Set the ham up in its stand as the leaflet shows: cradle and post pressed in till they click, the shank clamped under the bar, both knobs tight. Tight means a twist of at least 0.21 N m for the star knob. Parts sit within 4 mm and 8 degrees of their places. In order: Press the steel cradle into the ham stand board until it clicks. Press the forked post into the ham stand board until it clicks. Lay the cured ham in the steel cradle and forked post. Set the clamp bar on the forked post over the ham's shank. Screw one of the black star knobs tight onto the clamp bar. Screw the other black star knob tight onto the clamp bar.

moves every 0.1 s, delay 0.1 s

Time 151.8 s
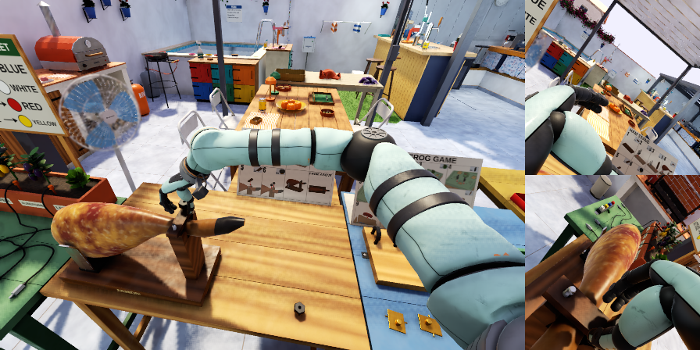C537 R449600345500600500401500517029t512518605i518559605m504559605e543550328 L376556328596506529528506404081t512518599i518403600m504402601e364549225 E479534

R511500542t500501500
R499501536m499496499
R489501513m499496499
R487498480m500499500
R492497457
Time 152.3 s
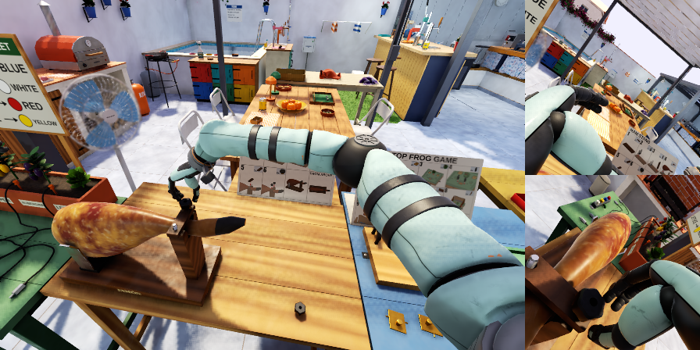C537 R449601355500600499401500516028t512519604i518560605m503559605e541554327 L376557329596506529528506404081t512518599i518403600m504402601e365549224 E479534

R504496463
R515497485t507507499
R516499519t502502500
R511500542
R499501536
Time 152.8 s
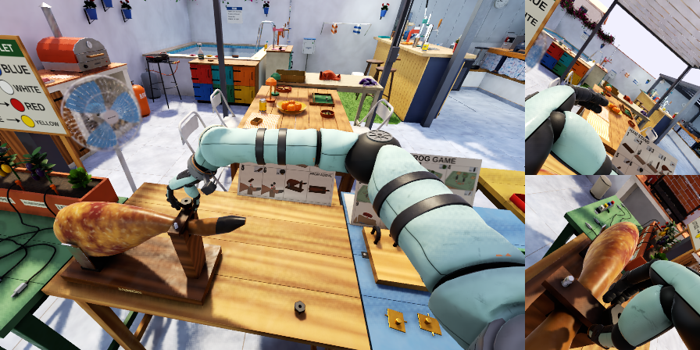C537 R452600351499600500401500516031t513519604i518561605m504565606e546552330 L376557329596506529528506404081t512518599i518403600m504402601e365549226 E479534

R489501513
R486498480e487493499
R492497457e499487500
R505496463
R515497485t507508499
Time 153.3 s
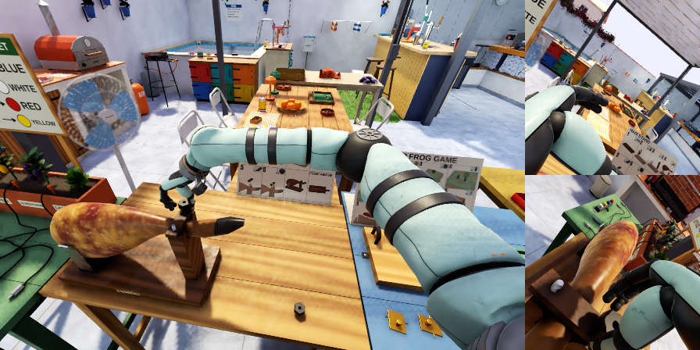C537 R447601345500600500401500516032t510515605i518559605m504559605e541551327 L376557328596506529528506404081t512518599i518403600m504402601e364549224 E479534

R516499518t502503500
R512499541t500501500
R509501534
R507501515
Ri499496500
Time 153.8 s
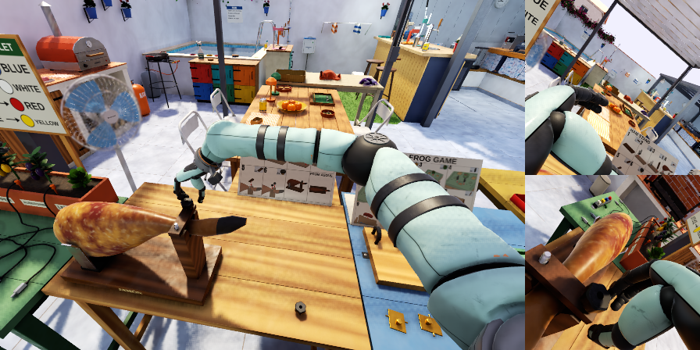C537 R454601356500600499401500516028t513519605i518561605m504560605e546553328 L376557329596506529528506404081t512518599i518403600m504402601e365549225 E479534

Ri500499500
hold
R500498498
R500498499
R499498498i500501500
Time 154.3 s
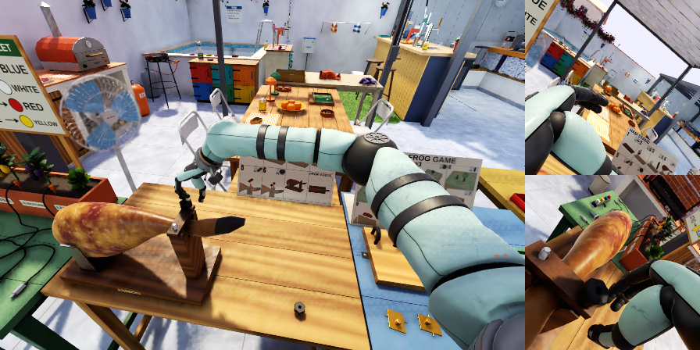C537 R453601356500600500401500517027t513519605i518559605m504559605e545553328 L376557329596506529528506404081t512518599i518403600m504402601e365549225 E479534

R500498498
hold
hold
hold
R492498501
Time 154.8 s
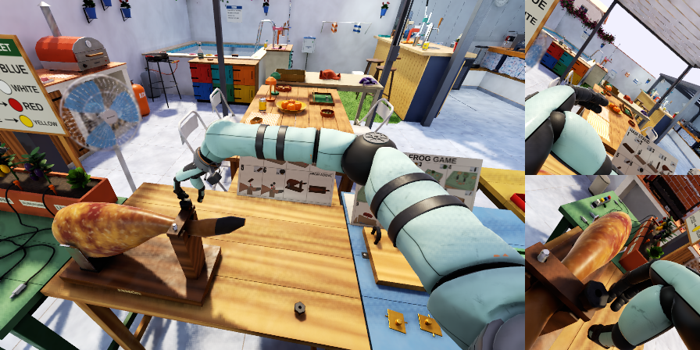C537 R453601356500600500401500517028t513519605i517560605m504559605e545553328 L376557329596506529528506404081t512518599i518403600m504402601e365549225 E479534

R483498498
R484499477
R492498459
R505498465t507504500
R516498486t509510500e516494501
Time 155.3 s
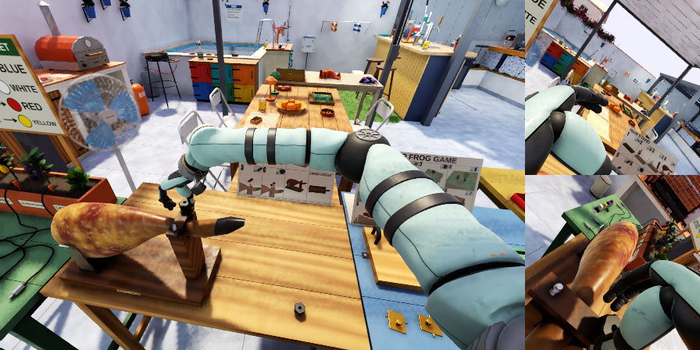C537 R447601345500600500401500516033t509514605i518560605m504559605e541551327 L376557328596506529528506404081t512518599i518403600m504402601e364549224 E479534

R517498517t503503500
R511499540t500501500
R498500535
R488501512i500496500
R486499480i500498500
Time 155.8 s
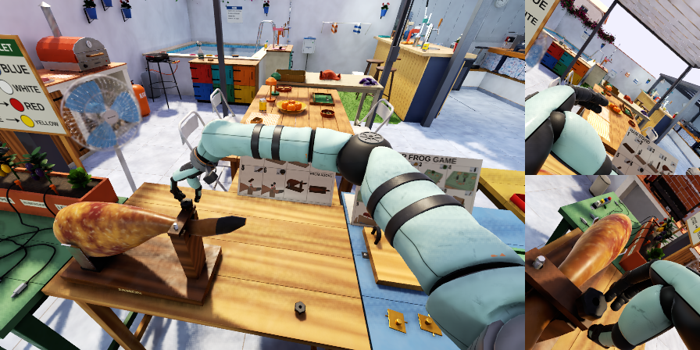C537 R450601356500600499401500516028t513519605i518561605m504560605e543552328 L376557329596506529528506404081t512518599i518403600m504402601e365549225 E479534

R492497458
R505496462
R515497484t510510500
R516499518t503503500
R510500541
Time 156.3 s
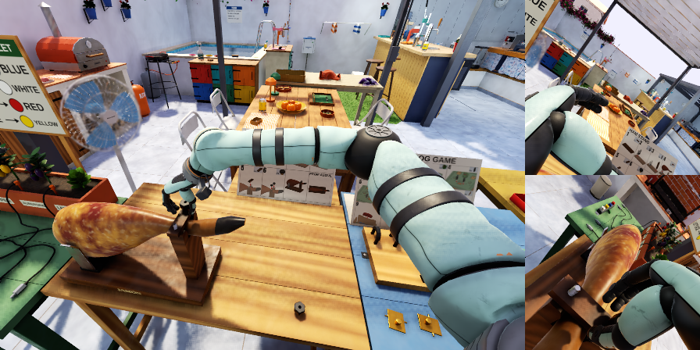C537 R451600346500600500401500517028t513519605i518559605m504560605e545549329 L376557329596506529528506404081t512518599i518403600m504402601e365549226 E479534

R499501535t499500500m499497499
R488500513
R486498480e489492498
R492497457
R505497462
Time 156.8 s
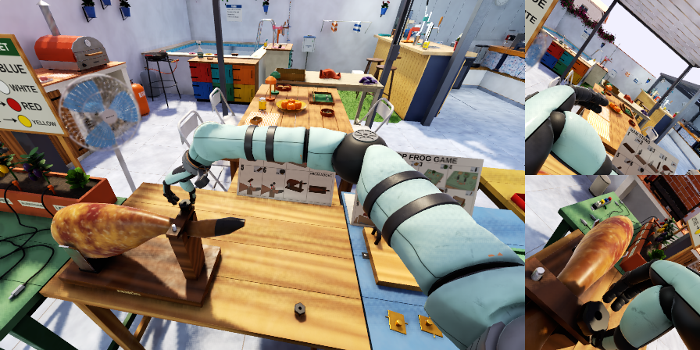C537 R447601350500600500401500517034t504513604i518560605m503560605e540551326 L376557328596506529528506404081t512518599i518403600m504402601e365549224 E479534

R515497483t510509500
R516498518t503503499
R510500541
R499501536t499500500
R489501513
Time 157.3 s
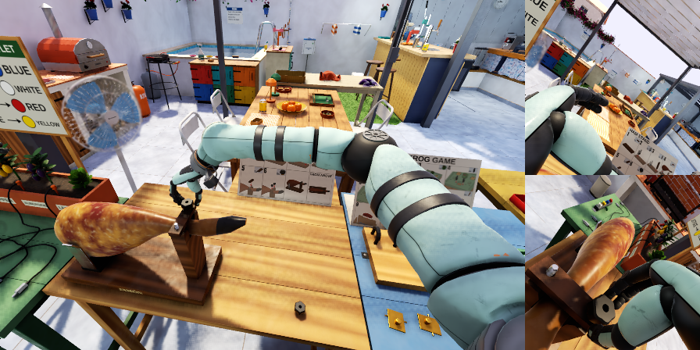C537 R452601355500600500401500516029t514519604i518562606m503561605e545551329 L376557329596506529528506404081t512518599i518403600m504402601e365549226 E479534

R486498480
R492497457
R505497462
R514496482t514508501
R516498517t505504500
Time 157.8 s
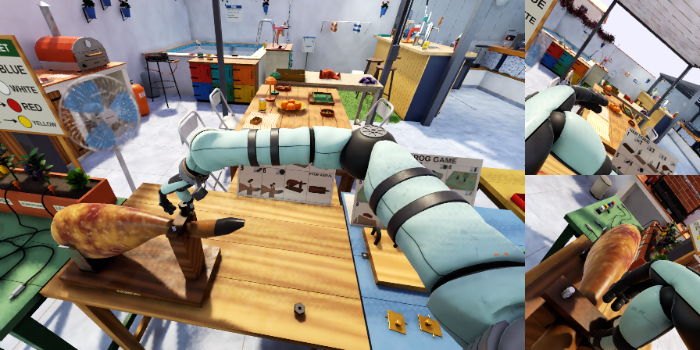C537 R449601344500600500401500516030t511517605i518559605m503560605e543549328 L376557328596506529528506404081t512518599i518403600m504402601e364549224 E479534

R510500541t501501500
R499501536
R489501513
R487498480e489492499
R492497457e499486500
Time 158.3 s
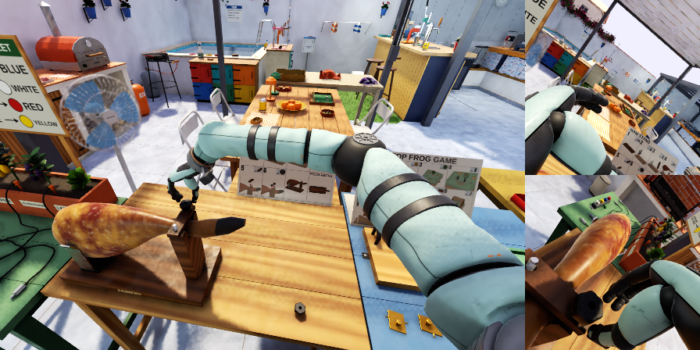C537 R448601354500600499401500517029t512518605i518560605m503560605e541553327 L376557329596506529528506404081t512518599i518403600m504402601e365549224 E479534

R504496462e510489500
R514496484t510509500
R515499518t503503499
R510501541t500501500
R499501535
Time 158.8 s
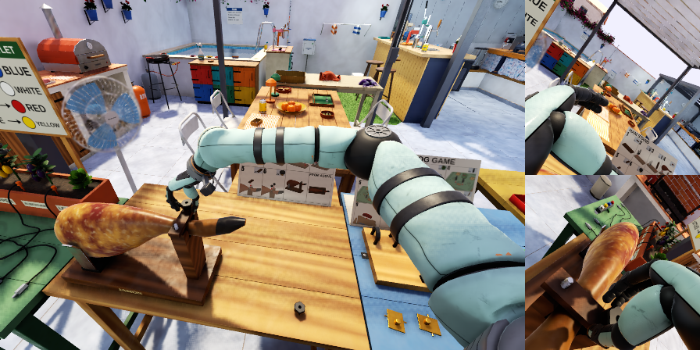C537 R451601351500600500401500516030t514519604i518560605m504564606e545549330 L376557329596506529528506404081t512518599i518403600m504402601e365549227 E479534

R489500513
R488498480
R493496456
R504496462
R513497484t510509500
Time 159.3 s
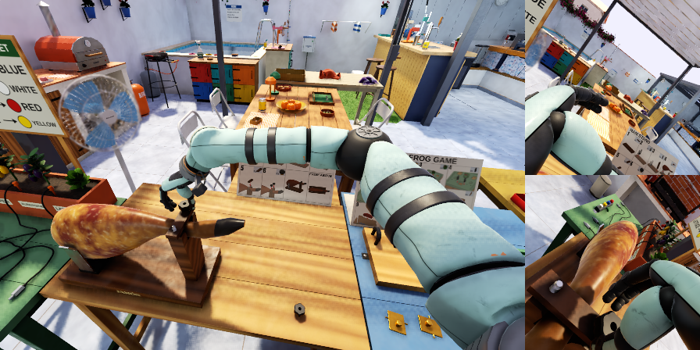C537 R447601345500600500401500516033t508514605i518560605m503560605e541549327 L376557328596506529528506404081t512518599i518403600m504402601e364549224 E479534

R515498518t503503499
R511500541t501501500
R503501533
R497500510
R496498489
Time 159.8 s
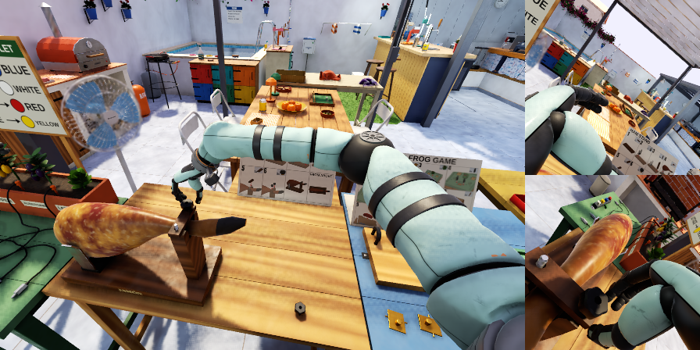C537 R451601356500600499401500516028t513519605i518560605m503560605e544552328 L376558329596506529528506404081t512518599i518403600m504402601e365549225 E479534

R497497479e499492500
R499497484
hold
hold
hold
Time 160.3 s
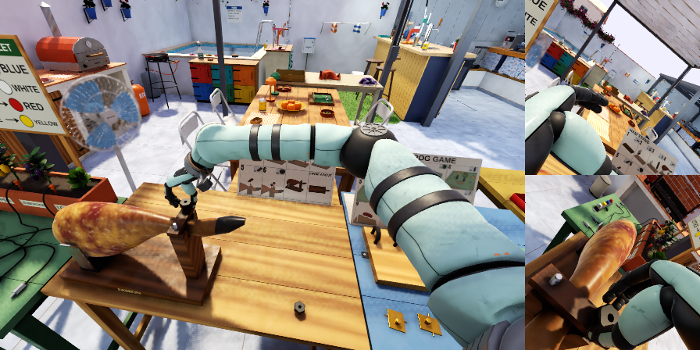C537 R450600350500600500401500517029t513518605i518560605m503560605e543549328 L376557329596506529528506404081t512518599i518403600m504402601e365549225 E479534

hold
Rt499501499
R501499502t498502499
R500499508
R498499512
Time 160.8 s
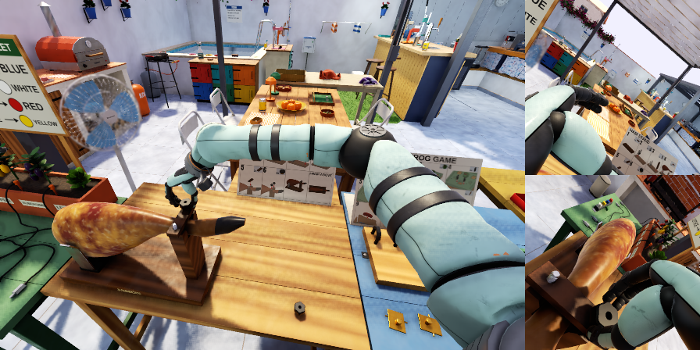C537 R449600351500600500401500517030t514517605i518559605m503560605e543549328 L376557329596506529528506404081t512518599i518403600m504402601e365549225 E479534

R496499515t498504499
R495499500t499505499
R493498470t500505500
R500497460
R511497470t512510501
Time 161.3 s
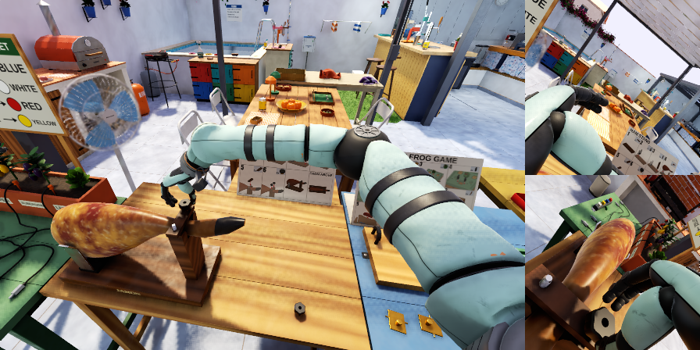C537 R447601348500600500401500517036t501511603i518559605m503560605e540549326 L376557328596506529528506404081t512518599i518403600m504402601e364549224 E479534

R517497500t510510500
R514499532t503501500
R504500539t500498500
R493501526t499497500
R487500497
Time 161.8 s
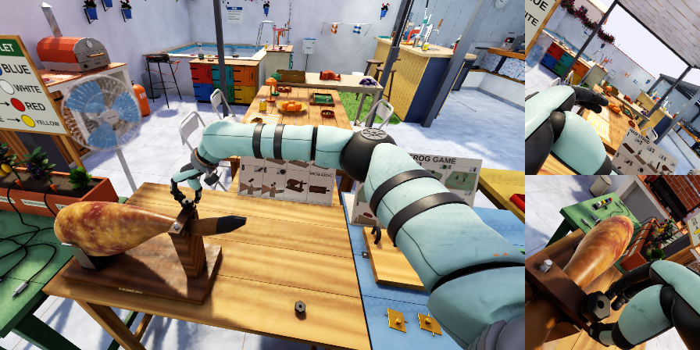C537 R451600356500600499401500516027t513521604i518561605m503560605e544551329 L376557329596506529528506404081t512518599i518403600m504402601e365549226 E479534

R489498465e494487499
R498497457
R509497470t511506500
R515497501
R514499533t501502500
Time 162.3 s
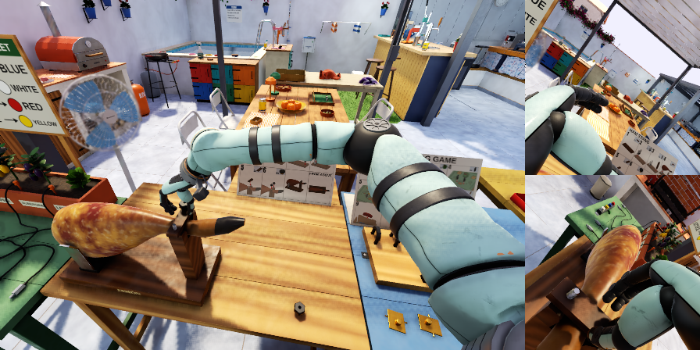C537 R450600345500600500401500517029t513518604i518559605m503560605e544546328 L376556328596506529528506404081t512518599i518403600m504402601e365549225 E479534

R507501539
R500501521t499500500
R496499499
R495497483
R498497480
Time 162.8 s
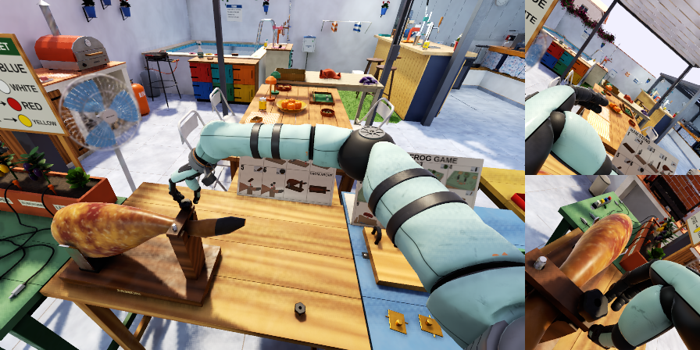C537 R450601353500600499401500517028t513519604i518560605m503560605e543550327 L376557328596506529528506404081t512518599i518403600m504402601e365549224 E479534

hold
R500498497
hold
hold
Rt500502500
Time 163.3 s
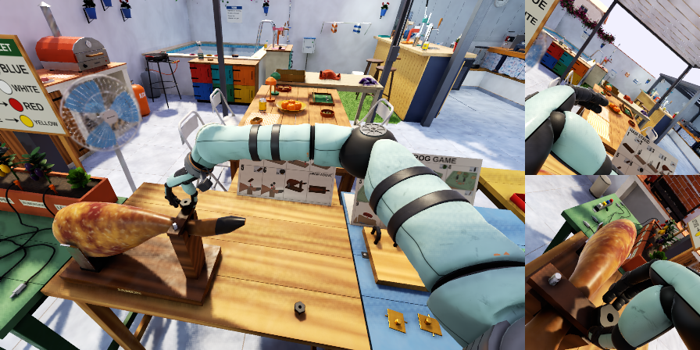C537 R449600350500600500401500517029t513518604i518559605m503560605e543549328 L376557329596506529528506404081t512518599i518403600m504402601e365549225 E479534

R501499499500499500500t500500501i500503500m500502500
R501499499500493500500t500499500
R501499499500486500500i500502500m500502500
R502499499500484500500
R502498500500484501500t499500500
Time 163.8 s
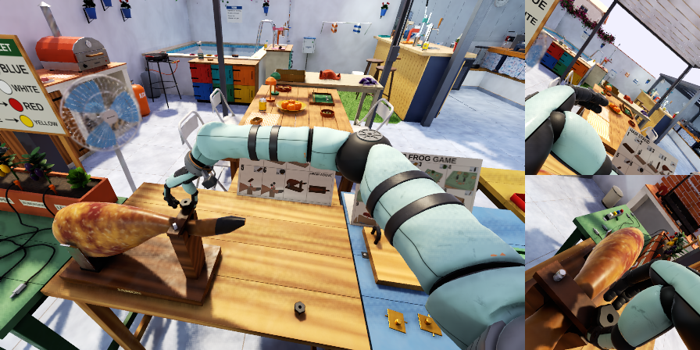C537 R449600350500600500400500503033t514516605i518562605m503562605e542551328 L376557329596506529528506404081t512518599i518403600m504402601e365549225 E479534

R502499500500483501500
R502499499500483500500
R502499499500484500500t499501500
R502498499501484500500
R501498499501484500500
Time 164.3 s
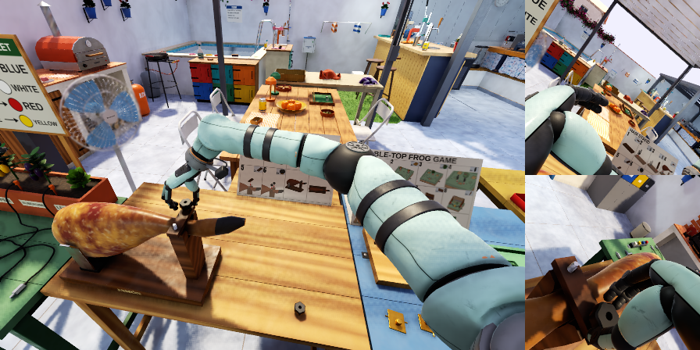C537 R450601350500600499404500471033t513516605i518562605m503562605e538557327 L376557329596506529528506404081t512518599i518403600m504402601e365549225 E479534

R501499499500485500500
R502499499500491500500t500501500
hold
hold
Rt500501499
hold
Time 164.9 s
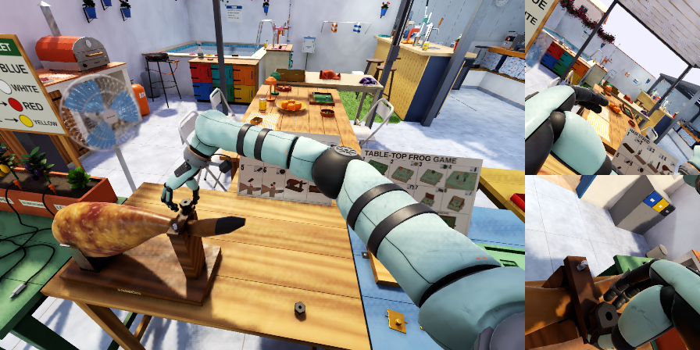C537 R450601350500600500411500455033t513516605i518562605m503562605e532558326 L376557329596506529528506404081t512518599i518403600m504402601e365549225 E479534

R502498499
R503498500t500501500
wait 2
R502499499t500501500i500498500m500498500
Rt500504500i500495500m500495500
Ri500495500
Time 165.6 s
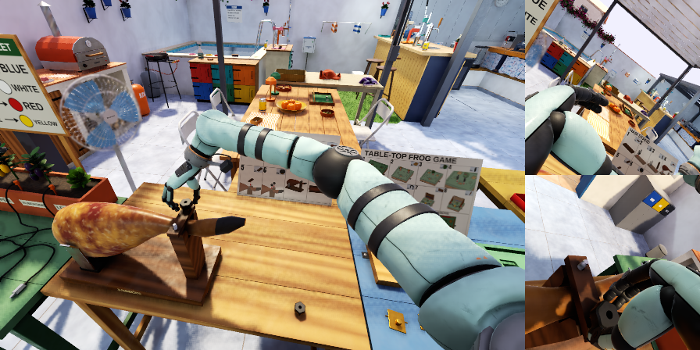C537 R450601351500600500411500455031t513517604i518561605m503561605e533558326 L376557329596506529528506404081t512518599i518403600m504402601e365549225 E479534

Rt500501500i500495500m500495500
Rt500499500i500499500m500495500
Rt501515496i499490497m500496498
Rt503532488i499480493m500491496
Rt506545476i499471486m501486493
Rt506543477i499472487
Ri498471486m501484493
